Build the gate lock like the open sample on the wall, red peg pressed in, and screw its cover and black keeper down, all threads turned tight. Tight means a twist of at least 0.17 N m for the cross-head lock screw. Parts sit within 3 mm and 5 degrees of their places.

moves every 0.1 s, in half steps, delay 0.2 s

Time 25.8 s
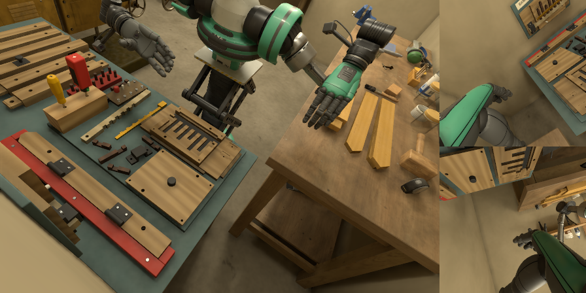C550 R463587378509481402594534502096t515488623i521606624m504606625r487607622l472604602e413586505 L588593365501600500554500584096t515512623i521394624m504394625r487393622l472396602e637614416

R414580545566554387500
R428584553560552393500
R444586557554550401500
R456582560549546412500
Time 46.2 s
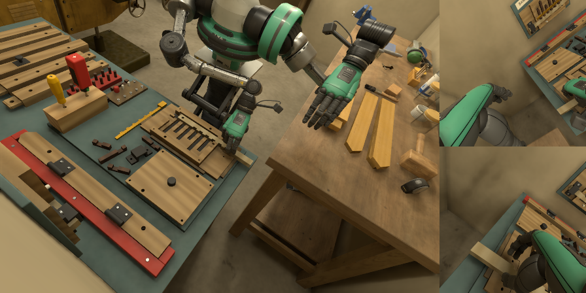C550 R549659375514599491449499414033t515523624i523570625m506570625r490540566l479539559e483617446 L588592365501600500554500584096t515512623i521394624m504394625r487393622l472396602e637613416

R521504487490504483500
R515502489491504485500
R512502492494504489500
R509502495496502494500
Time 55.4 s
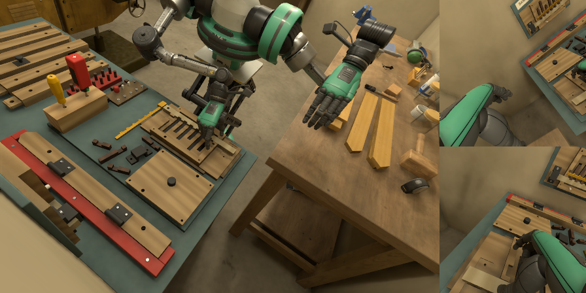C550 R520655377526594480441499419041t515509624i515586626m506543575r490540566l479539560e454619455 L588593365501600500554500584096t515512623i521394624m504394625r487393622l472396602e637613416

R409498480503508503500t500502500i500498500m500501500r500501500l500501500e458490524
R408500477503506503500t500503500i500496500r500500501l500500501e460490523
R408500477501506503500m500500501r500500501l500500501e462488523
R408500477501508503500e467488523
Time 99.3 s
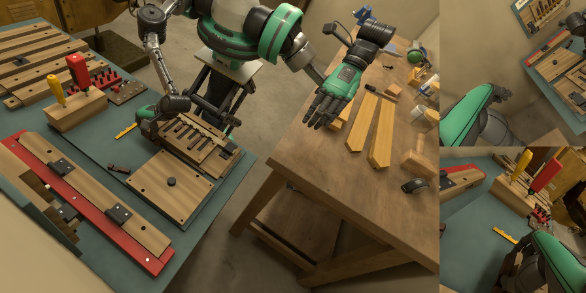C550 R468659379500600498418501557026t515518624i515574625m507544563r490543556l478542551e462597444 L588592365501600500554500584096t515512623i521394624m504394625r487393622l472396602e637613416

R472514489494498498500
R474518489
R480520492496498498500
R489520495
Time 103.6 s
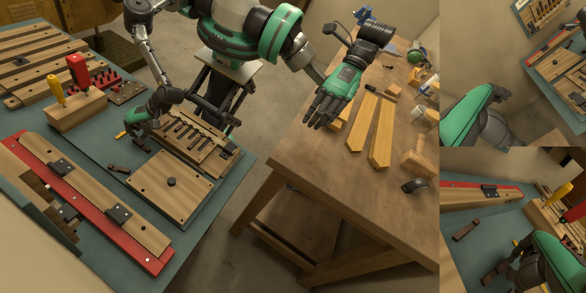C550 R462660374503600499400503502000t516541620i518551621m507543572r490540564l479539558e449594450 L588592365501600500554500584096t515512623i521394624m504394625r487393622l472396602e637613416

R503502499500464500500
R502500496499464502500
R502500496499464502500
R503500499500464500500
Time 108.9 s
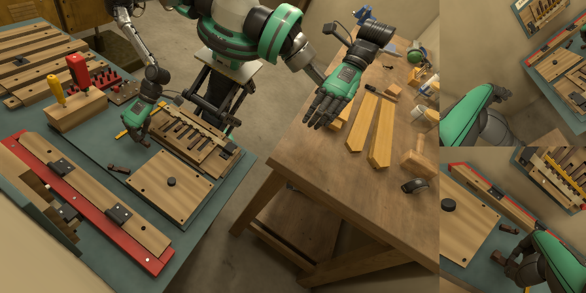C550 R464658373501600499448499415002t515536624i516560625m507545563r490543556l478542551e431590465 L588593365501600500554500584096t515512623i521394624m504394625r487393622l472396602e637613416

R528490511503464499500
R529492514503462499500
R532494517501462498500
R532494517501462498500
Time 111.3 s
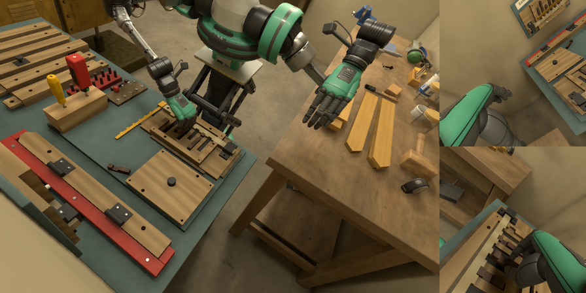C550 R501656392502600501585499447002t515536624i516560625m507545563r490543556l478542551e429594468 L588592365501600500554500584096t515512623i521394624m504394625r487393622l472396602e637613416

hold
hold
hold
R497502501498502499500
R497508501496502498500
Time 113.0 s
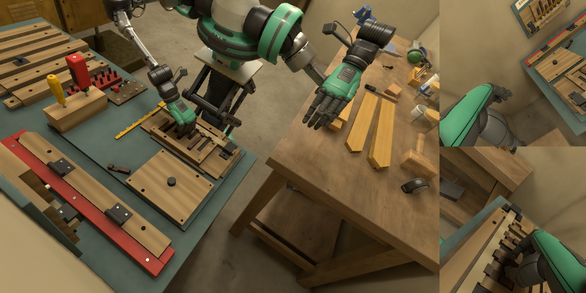C550 R501663393502600499584497446002t515536624i516560625m507545563r490543556l478542551e428596469 L588593365501600500554500584096t515512623i521394624m504394625r487393622l472396602e637613416

R501486503
R501484503
R500482500
R500482500
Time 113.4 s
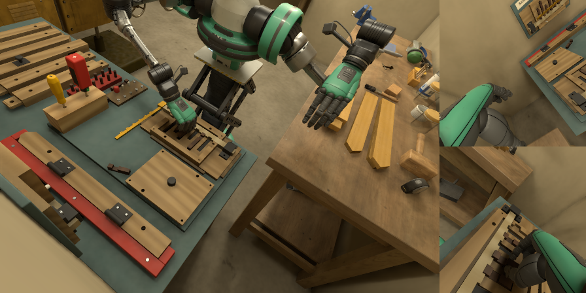C550 R501661393502600499584498446002t515536624i516560625m507545563r490543556l478542551e428595469 L588593365501600500554500584096t515512623i521394624m504394625r487393622l472396602e637613416

R500484500
R500490500
hold
hold
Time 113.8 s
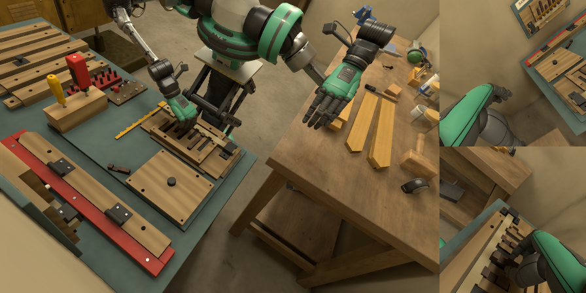C550 R501658393502600499584498446002t515536624i516560625m507545563r490543556l478542551e428594469 L588592365501600500554500584096t515512623i521394624m504394625r487393622l472396602e637613416

R497496497499504502500
R496496494501508503500
R498500495501506503500
R499504497
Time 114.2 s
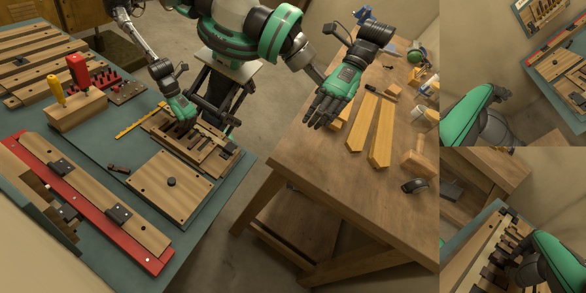C550 R500657392501600499583499444002t515536624i516560625m507545563r490543556l478542551e428593469 L588592365501600500554500584096t515512623i521394624m504394625r487393622l472396602e637613416

hold
R500502500
hold
hold
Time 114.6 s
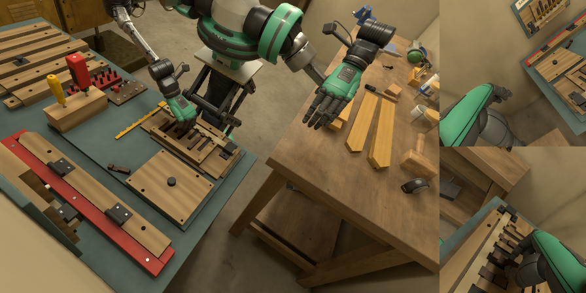C550 R500658392501600500582499443002t515536624i516560625m507545563r490543556l478542551e428593468 L588592365501600500554500584096t515512623i521394624m504394625r487393622l472396602e637613416

R502504501503502499500
R502508501
R501510503
R499510502
R499510502
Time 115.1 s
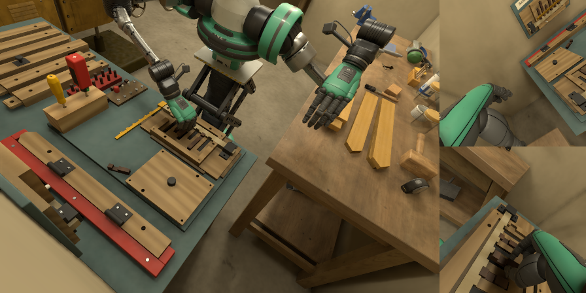C550 R500659392501600501582499442002t515536624i516560625m507545563r490543556l478542551e428594468 L588592365501600500554500584096t515512623i521394624m504394625r487393622l472396602e637613416

R500510500
R502510501e501498498
R501510503
R503506503
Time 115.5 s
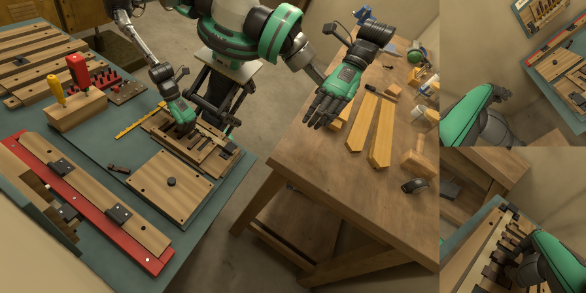C550 R500662392501600501582499442002t515536624i516560625m507545563r490543556l478542551e429595468 L588592365501600500554500584096t515512623i521394624m504394625r487393622l472396602e637613416

R502504505
hold
hold
Rt501507498i501492498
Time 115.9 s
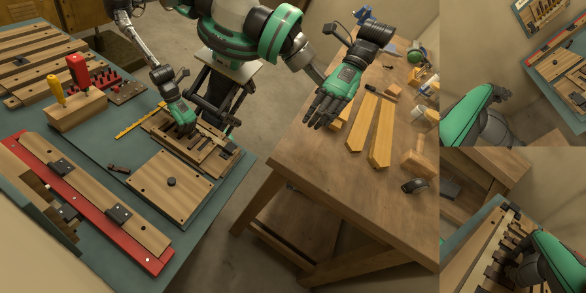C550 R501663393501600501582499442002t515536624i516560625m507545563r490543556l478542551e429595468 L588592365501600500554500584096t515512623i521394624m504394625r487393622l472396602e637613416

Rt500502499i500497499
Rt500499500i500501500
Rt500499500i500501500
Rt500498500i500501500
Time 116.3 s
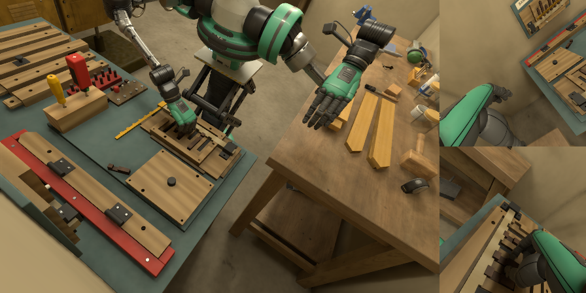C550 R501663393501600501582499442003t514535624i515561625m507545563r490543556l478542551e429595468 L588592365501600500554500584096t515512623i521394624m504394625r487393622l472396602e637613416

Rt500498500i500502500
Rt500497500i500503500
Rt501497500i500502500
Ri500499500
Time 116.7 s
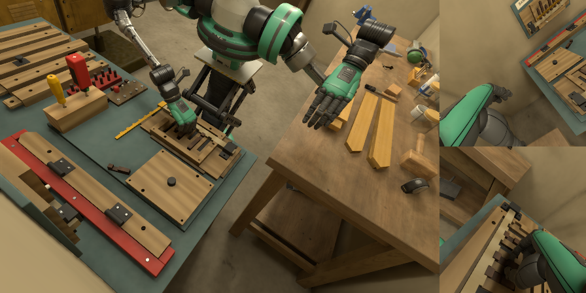C550 R501663393501600501582499442006t514533624i516564625m507545563r490543556l478542551e429595468 L588592365501600500554500584096t515512623i521394624m504394625r487393622l472396602e637613416

Ri500499500
Rt500497501
hold
R500498500t500496501
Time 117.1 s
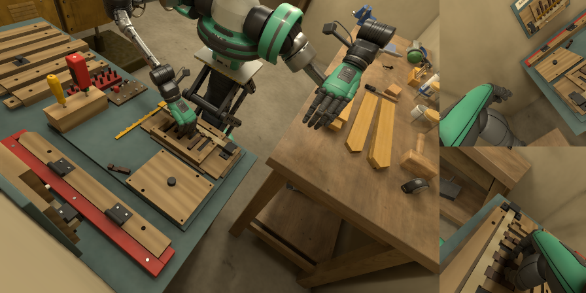C550 R501663393501600501582499442007t515532624i516564625m507545563r490543556l478542551e429595468 L588593365501600500554500584096t515512623i521394624m504394625r487393622l472396602e637613416

R500484500
R496470498
R486464488501508498500t500497500m500500502r500499502l500499501
R476466475501516498500i500501500m500499505r500498504l500498504
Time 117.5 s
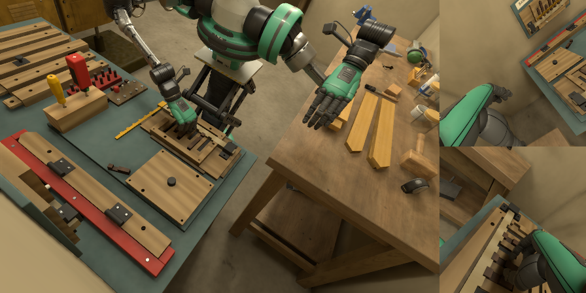C550 R500659392501600501581499442010t515529625i516564625m507545563r490543556l478542551e428593468 L588592365501600500554500584096t515512623i521394624m504394625r487393622l472396602e637613416

R461478462502524501500m500497506r501497505l500499503
R450490453502530501500i499501500m500499506r500499506l501499505e502482496
R446498447500536500500r500500504
R447500445499538502500m499501504r500500504l501499504
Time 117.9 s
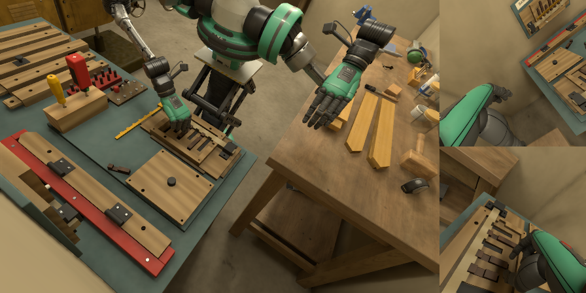C550 R493655385502600502571500429011t515528624i515565625m507542569r490540561l478540555e428590468 L588592365501600500554500584096t515512623i521394624m504394625r487393622l472396602e637613416

R447500445499538502500m499501503l500500502
R445500445499538502500m500500502r500500502l500500502
R445500445499538502500m500500502r500500501e514488482
R447500445499538502500e517488479
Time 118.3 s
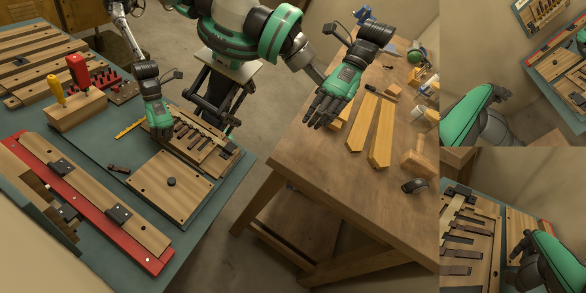C550 R481655373502600501547500412012t515528624i515565625m506543573r490540565l478539559e430589466 L588592365501600500554500584096t515512623i521394624m504394625r487393622l472396602e637613416

R447500445499538502500e520494478
R446504447499538502500e523498475
R448506448499536502500
R450506449499534502500
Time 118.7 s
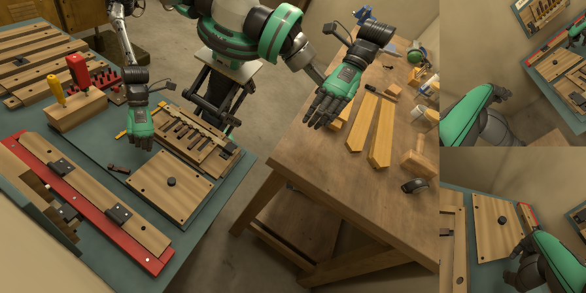C550 R469655361502600501520501402012t515528624i515565625m506543574r490540566l478539560e434587461 L588592365501600500554500584096t515512623i521394624m504394625r487393622l472396602e637613416

R455510453499532502500
R460512460499530502500
R466516467499524502500
R473516471499520502500
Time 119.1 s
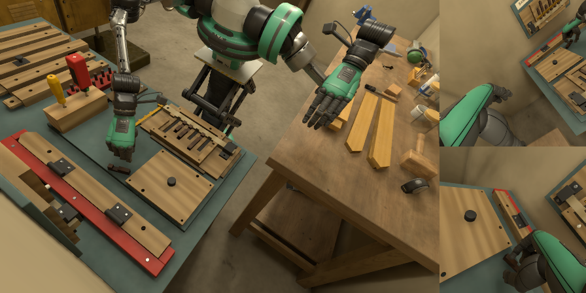C550 R458658350502600501493501400012t515528624i515565625m506543574r490540566l478539560e441590455 L588593365501600500554500584096t515512623i521394624m504394625r487393622l472396602e637613416

R480514476499516502500
R484510482499512502500
R490506492
hold
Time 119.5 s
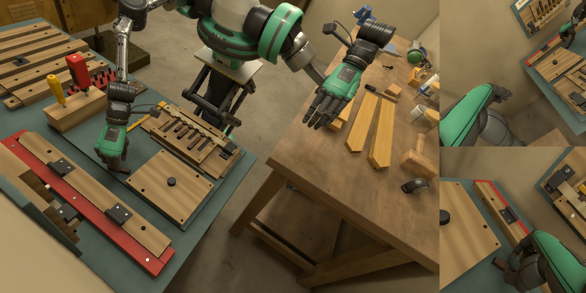C550 R453660345501600501483501401012t515528624i515565625m506543574r490540566l478539560e446593451 L588593365501600500554500584096t515512623i521394624m504394625r487393622l472396602e637613416

hold
hold
R499520502497502501500
R498536506e500508500
R498532506497502501500
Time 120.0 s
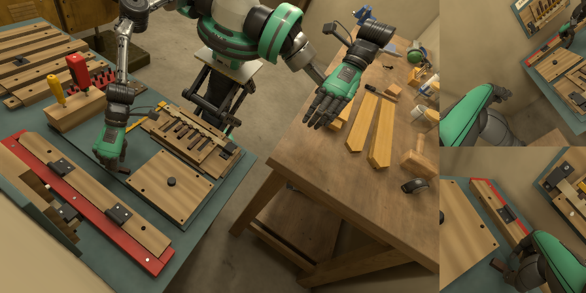C550 R453662345501600500482500402012t515528624i515565625m506543574r490540566l478539560e447594451 L588592365501600500554500584096t515512623i521394624m504394625r487393622l472396602e637613416

R499516502
R499508502
hold
R500500500
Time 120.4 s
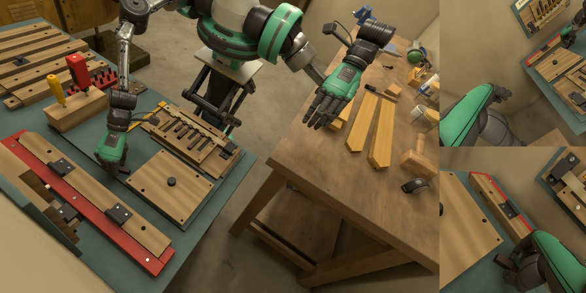C550 R453667346500600498481498402012t515528624i515565625m506543574r490540566l478539560e447595451 L588592365501600500554500584096t515512623i521394624m504394625r487393622l472396602e637613416

hold
Rt500503500i500498500
Rt500505500i500495500
hold
Rt500504500i501495500
Rt500504500i501495500
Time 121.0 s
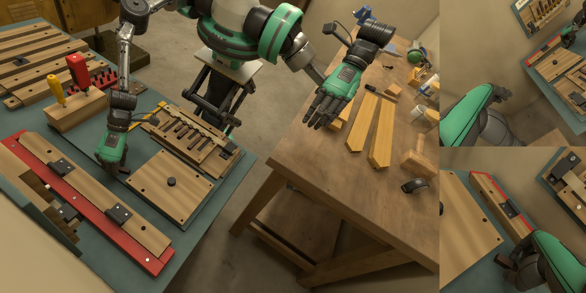C550 R453667346500600498481499402007t515531624i515562625m506543574r490540566l478539560e447595451 L588592365501600500554500584096t515512623i521394624m504394625r487393622l472396602e637613416

Rt500504500i501495500
Rt500503499i500497499
Rt501507497i501493497m500500498r500500498l501500498
Rt501511496i501489495m500500497r500500497
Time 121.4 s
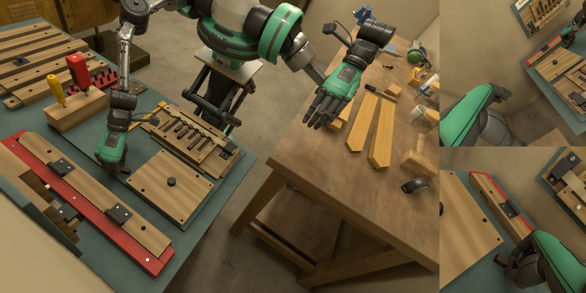C550 R453667346500600498481498402003t515533625i516559626m506543574r490540566l478539560e447595451 L588592365501600500554500584096t515512623i521394624m504394625r487393622l472396602e637613416

Rm500500497r500500497l501500497
Ri502490497m500500497r500500497
Rm500500497r500500497l501500498
Rm500500497r500500497l500500498
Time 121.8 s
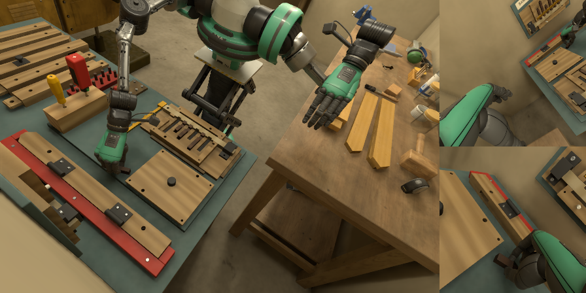C550 R453667346500600498481499402002t515534624i516558625m506544571r490540563l479539557e447595451 L588592365501600500554500584096t515512623i521394624m504394625r487393622l472396602e637613416

hold
Rm500500497r500500497l500500498
hold
R500498500t502511497m500500497r500501498l500501498
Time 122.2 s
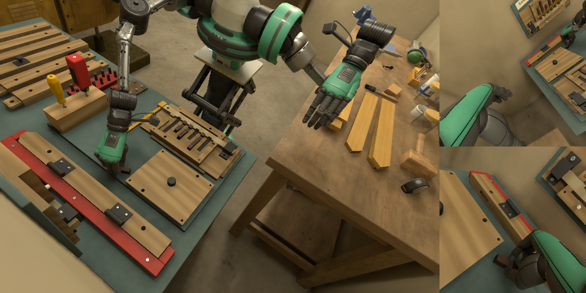C550 R453667346500600498481499402002t515534624i516558625m506544567r490540559l479539554e447595451 L588592365501600500554500584096t515512623i521394624m504394625r487393622l472396602e637613416

R500492500
R500484500m500501497r500501499l500501499
R500476500
R500470500r499501499l500501499
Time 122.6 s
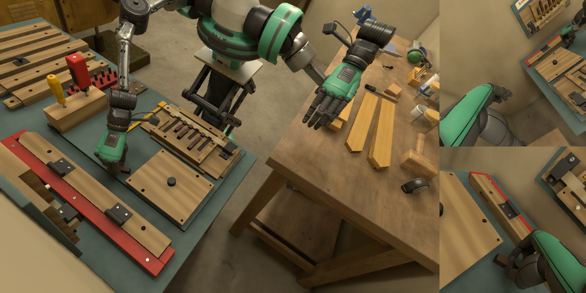C550 R452666346500600498481499402002t515534624i516558625m506544564r490541557l479540552e446594451 L588592365501600500554500584096t515512623i521394624m504394625r487393622l472396602e637613416

R500468500
R500472500
R500482500r500501499
hold
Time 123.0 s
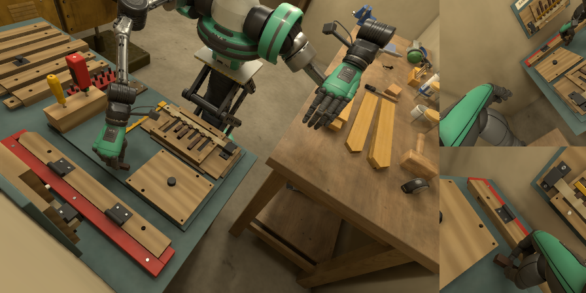C550 R453659346500600498481498402002t515534624i516558625m506545563r490542557l478541551e445591452 L588592365501600500554500584096t515512623i521394624m504394625r487393622l472396602e637613416

hold
hold
R500498504502508501500
R503496508502518501500
R506492511502526501500
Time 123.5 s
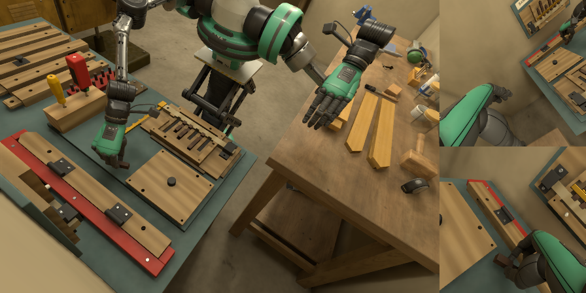C550 R452659346500600499480499402002t515534624i516558625m506545563r490542556l478541551e445590452 L588593365501600500554500584096t515512623i521394624m504394625r487393622l472396602e637613416

R506492516503532499500
R504492517502536501500e506476496
R503494519502536501500e509476495
R503494519502536501500
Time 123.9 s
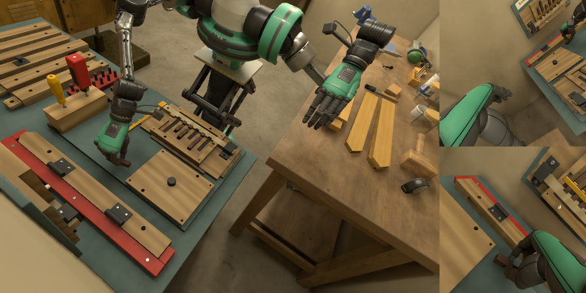C550 R454657349500600500457500410002t515534624i516558625m506545563r490542556l478541551e445586452 L588593365501600500554500584096t515512623i521394624m504394625r487393622l472396602e637613416

R504496517500536500500
R504498517500536500500
R503498519502536501500
R503498519502536501500
